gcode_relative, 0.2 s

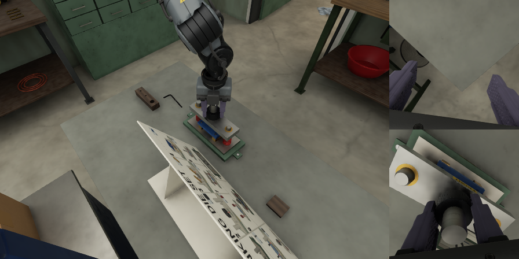R 185 -399 121, 0 0 -100, 3 100 0, 43. L 452 -9 222, 9 -13 -99, -97 20 -11, 94. Base. Camera 643 -398 627, -60 -9 -79, -8 100 -5

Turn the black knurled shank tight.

T1 G91 G1 X0.0 Y0.0 Z0.0 A0.0 B0.0 C0.0 S58.2
